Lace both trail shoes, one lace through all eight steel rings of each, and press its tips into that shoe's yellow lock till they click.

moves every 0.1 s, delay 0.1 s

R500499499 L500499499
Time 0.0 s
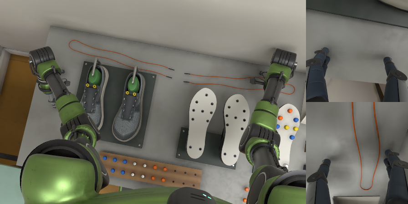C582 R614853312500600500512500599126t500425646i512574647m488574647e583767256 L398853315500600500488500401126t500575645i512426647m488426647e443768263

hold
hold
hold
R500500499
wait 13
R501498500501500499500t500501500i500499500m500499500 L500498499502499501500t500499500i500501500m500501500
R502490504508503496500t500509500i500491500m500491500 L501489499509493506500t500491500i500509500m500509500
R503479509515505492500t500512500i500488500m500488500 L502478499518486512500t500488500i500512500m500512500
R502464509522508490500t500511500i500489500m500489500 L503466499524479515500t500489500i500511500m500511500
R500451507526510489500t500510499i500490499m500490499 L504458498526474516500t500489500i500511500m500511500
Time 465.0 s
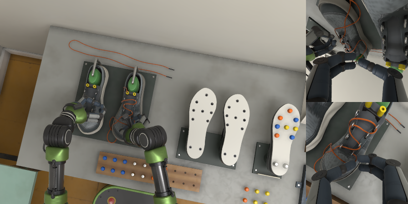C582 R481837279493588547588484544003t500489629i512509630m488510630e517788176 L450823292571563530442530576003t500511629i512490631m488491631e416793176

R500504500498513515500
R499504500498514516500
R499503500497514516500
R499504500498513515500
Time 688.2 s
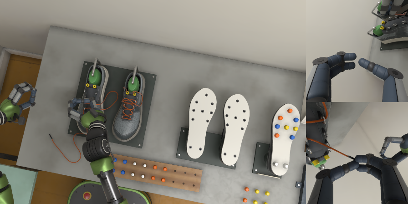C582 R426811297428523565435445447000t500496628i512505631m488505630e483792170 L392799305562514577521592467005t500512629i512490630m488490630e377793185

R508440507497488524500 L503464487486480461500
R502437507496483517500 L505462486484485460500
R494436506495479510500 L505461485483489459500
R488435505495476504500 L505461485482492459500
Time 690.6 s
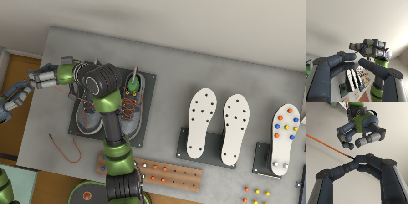C582 R413736303400506494498419441000t500496628i512505631m488505630e479761222 L411742297579498561535419453005t500512629i512490630m488490630e376791193

hold
hold
R502499498 L502499498
hold
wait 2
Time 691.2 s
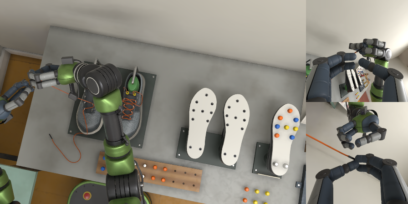C582 R413736303400506494498419441000t500496628i512505631m488505630e479761222 L412742297579498561535419453005t500512629i512490630m488490630e376791193

L502499501503506499500
L503499504505512498500
L504499507507516498500
L504499508508517498500
L505499508508518498500
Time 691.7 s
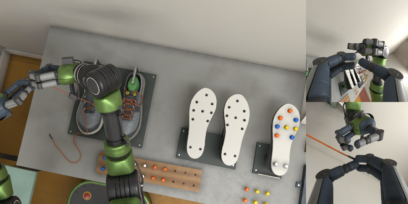C582 R413736303400506494498419441000t500496628i512505631m488505630e479761222 L413742299586494550527421444005t500512629i512490630m488490630e375789202

L507498507507517497500
L510497505505512498500
L512497504503507499500
L510497501
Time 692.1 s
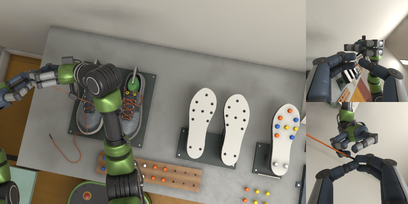C582 R413736304400506494498419441000t500496628i512505631m488505630e479761222 L415742301593488534514426435005t500512629i512490630m488490630e374785212

L506498500
hold
Lt500496500i500504500m500504500
Lt500495500i500505500m500505500
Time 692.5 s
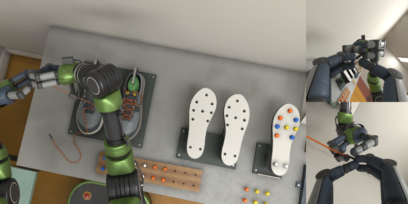C582 R413736303400506494498419441000t500496628i512505631m488505630e479761222 L417741302594488532513426434004t500512629i512490630m488490630e374784213

hold
Lt500495500i500505500m500505500
Lt500495500i500505500m500505500
Lt500501500i500499500m500505500
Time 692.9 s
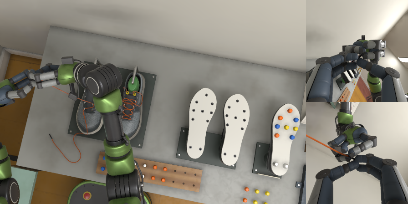C582 R413736303400506494498419441000t500496628i512505631m488505630e479761222 L417742302594488532513426434000t500506630i512495631m488495631e374784213

Lt500498499i500502499m500501499
Lt500496497i500504498m500503498
hold
hold
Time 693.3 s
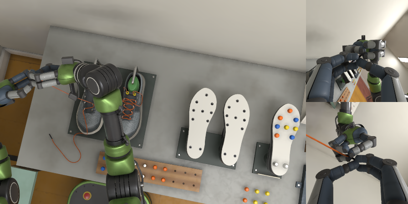C582 R413736303400506494498419441000t500496628i512505631m488505630e479761222 L417742302594488532513426434000t500505629i512495631m488497631e374784213

Lt500496498i500504498
hold
hold
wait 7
Rt500498500i500501499m500501500
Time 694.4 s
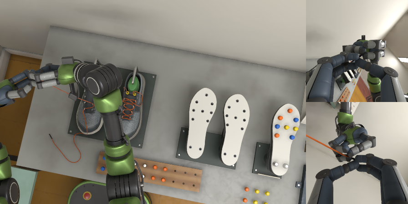C582 R413736303400506494498419441000t500496628i512505631m488505630e479761222 L417742302594488532513426434000t500504629i512495631m488497631e374784213

Rt500495501i500504500m500504500
Rt500494501i500505500m500505500
Rt500494502
Rt500494502
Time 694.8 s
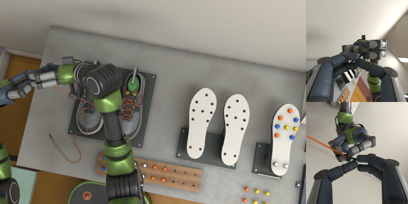C582 R413735303400506494498419441000t500492628i512509631m488509630e479761222 L417742302594488532513426434000t500504629i512495631m488497631e374784213

hold
Rt500495502 Lt500498499i500503498m500502499
R504500498 L499499499501500501500
R514499498 L494503501501499503500
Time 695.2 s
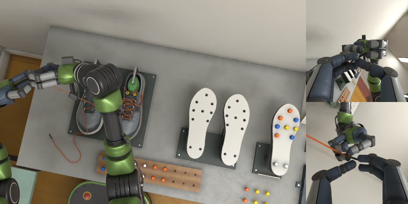C582 R413735303400506494498419441004t500489629i512510631m488510630e479761222 L417742302594488532513426434000t500504629i512495631m488497631e374784213

R526502499501502499500 L492508506501497508500
R538507499502507498500t500501500 L498518518502495517500t500499499
R545517499503512495500 L506527527503493525500
R550528497504517493500t500502499 L510537529504491531500
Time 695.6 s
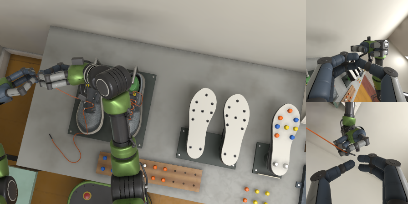C582 R424738304400509501492421440005t500488630i512510631m488510630e484764219 L415747307593502537528431433000t500505629i512495631m488497631e373782216

R549539496504519491500t500502499 L510546525504490534500
R544549493502518489500 L507553517504490535500
R537556491499517488500 L505558511503491536500
R529561490496515487500 L504562508502492536500
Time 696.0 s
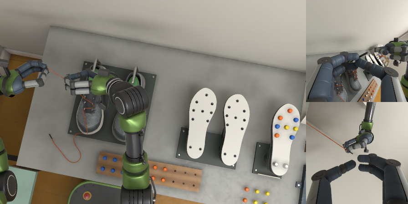C582 R440754303405521522470425442003t500489629i512510631m488510630e488775207 L418766315581536547559451436000t500505629i512496631m488497631e374781218

R525564490494514487500 L504564508500494537500
R522566490493513487500 L504566508499496537500t500498499
R522567489493512488500 L504565507498498537500
R521567489494512488500 L504564505496500537500
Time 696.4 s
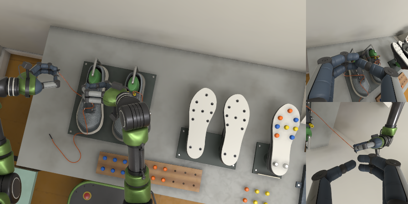C582 R448777301414537535450427453003t500489629i512510631m488510630e488782196 L418789318556566551578481440000t500505629i512496631m488497631e378782218

R521565489494512488500 L503561500496502537500t500497499
R520564489494512487500 L502558492496504537500i500503498
R519560490494512488500 L500555483497505537500
R517554491494510489500 L498552472499506537500
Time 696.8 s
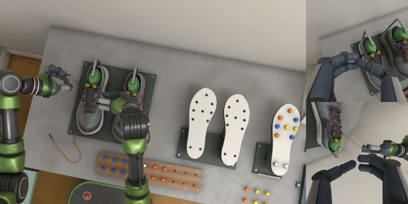C582 R456800298426551543434432467003t500489629i512510631m488510630e488787186 L419811317524586545577511437000t500504629i512495631m488497631e384781219

R515546492495509491500 L498549465501506535500
R512536493496507493500 L503546465502505528500
R508527494498506494500 L509541472502504520500
R505515497 L514533482501502511500i500504498
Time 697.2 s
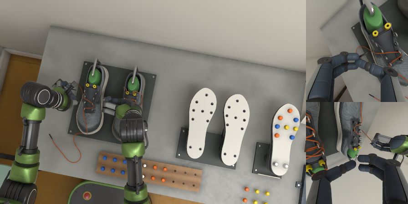C582 R460814296435560547426438476003t500489629i512510631m488510630e487789181 L419827306496589545564537433000t500504629i512495631m488497631e390785210

L514524491
L510513496
hold
hold
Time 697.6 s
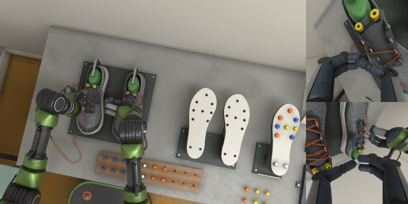C582 R461816296437561548424439477003t500489629i512510631m488510630e487789180 L423834304492589545562540432000t500504629i512496632m488497631e391786208

hold
L499499499
hold
R499499499
R498499500 L499499500
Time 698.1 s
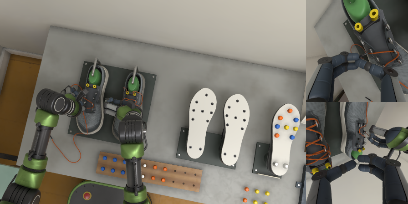C582 R461816296437561548424439477003t500489629i512510631m488510630e487789180 L422834304492589545562540432000t500504629i512496632m488497631e391786208

L498499500
hold
hold
hold
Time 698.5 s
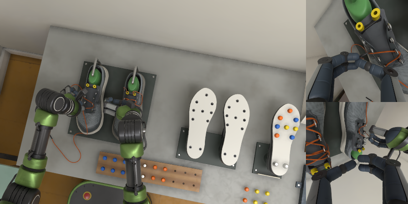C582 R460816296437561548424439477003t500489629i512510631m488510630e487789180 L422834304492589545562540432000t500504629i512496632m488497631e391786208

hold
hold
hold
hold
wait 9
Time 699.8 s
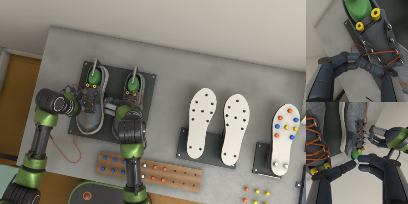C582 R460816296437561548424439477003t500489629i512510631m488510630e487789180 L422834304492589545562540432000t500504629i512496632m488497631e391786208

hold
hold
hold
hold
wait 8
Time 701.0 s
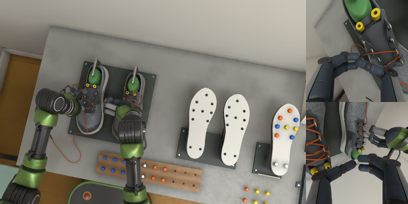C582 R460816296437561548424439477003t500489629i512510631m488510630e487789180 L422834304492589545562540432000t500504629i512496632m488497631e391786208

hold
hold
hold
hold
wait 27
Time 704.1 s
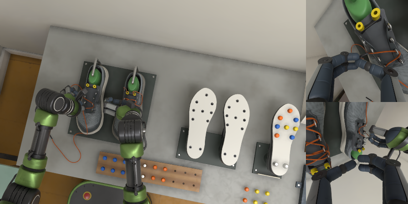C582 R460816296437561548424439477003t500489629i512510631m488510630e487789180 L422834304492589545562540432000t500504629i512496632m488497631e391786208

hold
hold
hold
hold
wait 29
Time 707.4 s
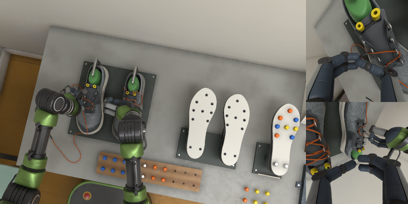C582 R460816296437561548424439477003t500489629i512510631m488510630e487789180 L422834304492589545562540432000t500504629i512496632m488497631e391786208

hold
hold
hold
hold
hold
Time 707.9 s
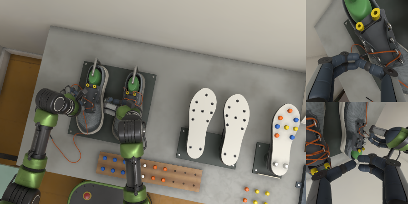C582 R460816296437561548424439477003t500489629i512510631m488510630e487789180 L422834304492589545562540432000t500504629i512496632m488497631e391786208

hold
hold
hold
hold
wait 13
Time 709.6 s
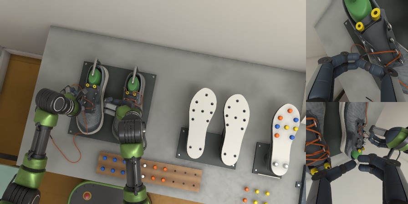C582 R460816296437561548424439477003t500489629i512510631m488510630e487789180 L422834304492589545562540432000t500504629i512496632m488497631e391786208

hold
L501499499498497498500
L502499498496495496500
L504499498
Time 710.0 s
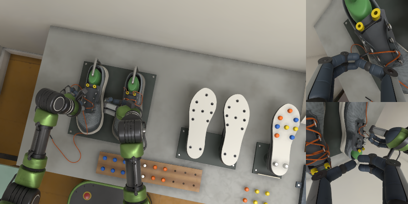C582 R460816296437561548424439477003t500489629i512510631m488510630e487789180 L422833304493590543564537433000t500504629i512496632m488497631e391786209

L506500497
L507500497
L507499497
L505499498
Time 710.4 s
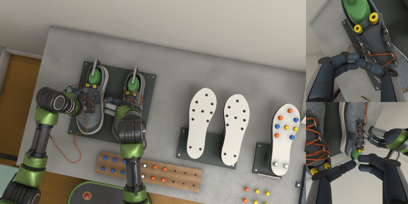C582 R460816296437561548424439477003t500489629i512510631m488510630e487789180 L424834303493591542566535434000t500504629i512496632m488497631e392785209

hold
hold
hold
L501500499499500496500
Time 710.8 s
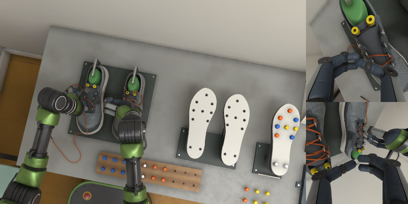C582 R460816296437561548424439477003t500489629i512510631m488510630e487789180 L425834303494591542566535434000t500504629i512496632m488497631e392785209

L503501499498501491500
L504501498498502487500
L504501498498502486500
L504501498498502486500
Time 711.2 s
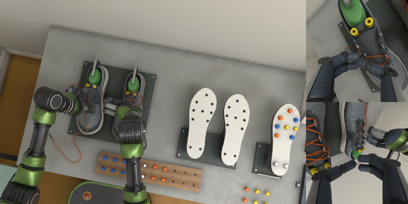C582 R460816296437561548424439477003t500489629i512510631m488510630e487789180 L427834303505592540569526432000t500504629i512496632m488497631e390786209

L505501498497502485500
L505500498497502485500
L505500498498502486500
L503499499499501490500
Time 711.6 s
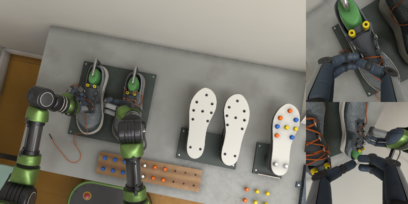C582 R460816296437561548424439477003t500489629i512510631m488510630e487789180 L429835303522590537571511430000t500504629i512496632m488497631e388786209

hold
Lt500499499i500501498m500501499
Lt500503500i500497499m500497500
L501499499t500506501i500495499m500494500
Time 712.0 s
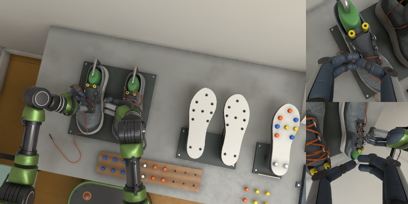C582 R460816296437561548424439477003t500489629i512510631m488510630e487789180 L429835303526589536571508430000t500504628i512495631m488496631e387786209

Lt500507501i500495499
Lt500508502i500495500
Lt500507502i500498500
Lt500507502
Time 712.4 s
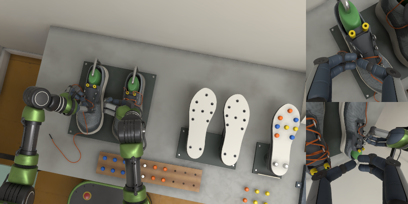C582 R460816296437561548424439477003t500489629i512510631m488510630e487789181 L429834303526589537571508430001t500509628i512490631m488491631e387786209

Lt500506503
hold
L502499499t500505503
L500492496
L498485493503501501500t500504503
L497483491515506503500
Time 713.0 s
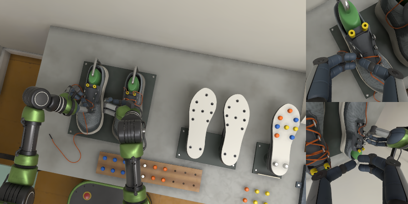C582 R460816296437561548424439477003t500489629i512510631m488510630e487789181 L429833302527589537571508430007t500514630i512490631m488491631e387786208

L497486491528512506500t500497499
L499493492538518510500t500496498
L501496494541521513500t500496498
L502499495540524516500
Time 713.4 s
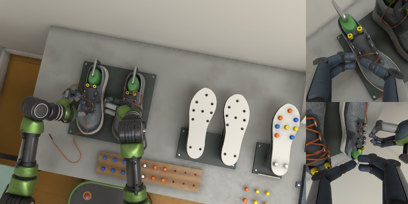C582 R461816296437561548424439477003t500489629i512510631m488510630e487789180 L428829300527576559558536427005t500512630i512490631m488491631e385791194

L502500497538525519500
L502501498536527521500
L502501498535527523500
L501500498533528525500
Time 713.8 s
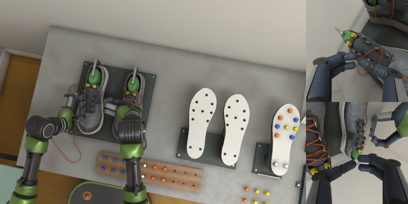C582 R461816296437561548424439477003t500489629i512510631m488510630e487789181 L429829300534551579524576440003t500511629i512490631m488491631e383793182

L501499498531528527500
L501499498529528528500
L502500498528528530500
L501500499527528531500
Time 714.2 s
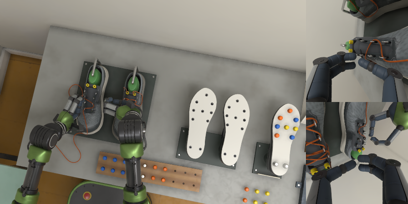C582 R460816296437561548424439477003t500489629i512510631m488510630e487789181 L430828300547535581480594471003t500511629i512490631m488491631e382794176

L501499499526528532500
L501499499525527533500
L501498499524527534500
L502498499523526535500
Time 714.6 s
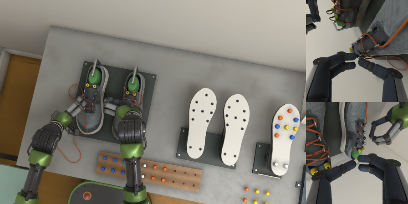C582 R460816296437561548424439477003t500489629i512510631m488510630e487789181 L430828300560532573442581512003t500511629i512490631m488491631e381794174

L502497500522526536500
L502497500522525536500
L502497500521525537500
L502497499521524537500
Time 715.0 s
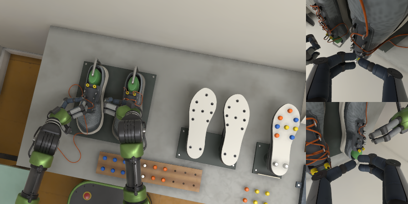C582 R460816296437561548424439477003t500489629i512510631m488510630e487789181 L431828300566543562425543550003t500511629i512490631m488491631e381794174

L503498499520523537500
L505500501518519532500
L506502503514515526500
L505502503509509516500
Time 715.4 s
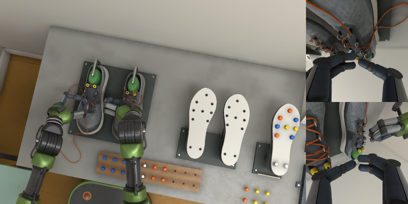C582 R460816296437561548424439477003t500489629i512510631m488510630e487789181 L432828300560557557432498573003t500511629i512490631m488491631e381794174

hold
hold
hold
hold
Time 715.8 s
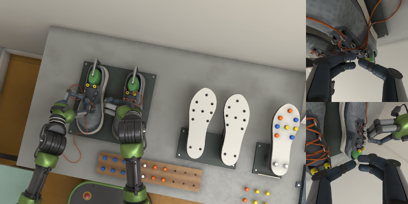C582 R460816296437561548424439477003t500489629i512510631m488510630e487789181 L433829301557560556437488577003t500511629i512490631m488491631e381794175

hold
hold
L501500498
hold
hold
L500499499
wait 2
L502501503495501503500
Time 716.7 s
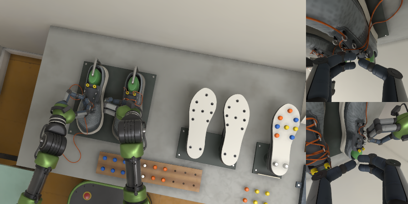C582 R460816296437561548424439477003t500489629i512510631m488510630e487789181 L433829300557560556437488577003t500511629i512490631m488491631e381794175

L505504505491502506500
L508506507491502506500
L508507505
L505505503
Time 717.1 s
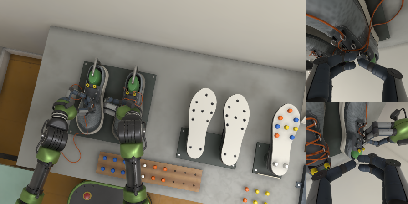C582 R461816296437561548424439477003t500489629i512510631m488510630e487789181 L435831302555567550439491579003t500511629i512490631m488491631e384793180

L502501501500500501500
L500500499
hold
hold
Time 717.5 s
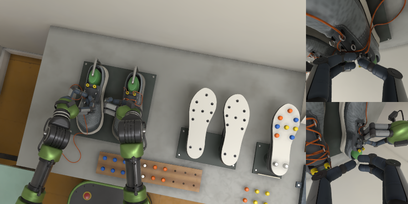C582 R460816296437561548424439477003t500489629i512510631m488510630e487789181 L436831303554568550439491579003t500511629i512490631m488491631e384793181

Lt500496500i500504500m500504500
Lt500495500i500505500m500505500
Li500505500
Lt500499499i500501499m500501499
Lt500497499i500502499m500503499
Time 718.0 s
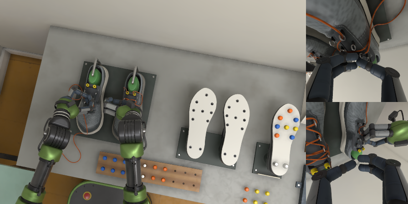C582 R461816296437561548424439477003t500489629i512510631m488510630e487789181 L436831303554568550439491579000t500507629i512494631m488495631e384793181

Lt500498499m500502499
hold
hold
hold
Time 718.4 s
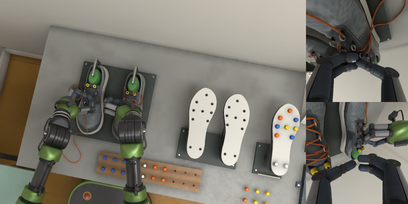C582 R461816296437561548424439477003t500489629i512510631m488510630e487789181 L436831303554568550439491579000t500506629i512495630m488496630e384793181

R509494497497508513500t500499500i500501500m500501500 L505498497501502503500
R517488494495516526500 L510496493503504505500
R524483492493522536500 L516491489501504500500
R526482492493524538500 L517487487498502491500
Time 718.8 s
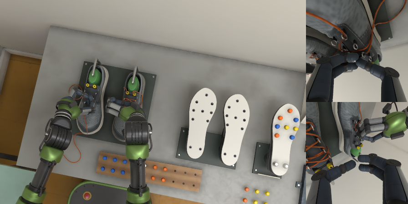C582 R465813295432548555438422491005t500489629i512510631m488510630e490790178 L438831301553569549442488581000t500506629i512495630m488496630e384793180

R525481492492524539500 L515482489494501481500
R524482492492524539500 L511480492491500474500
R521480492491523539500 L509475495490500470500
R519479492489522539500 L508472496489500469500
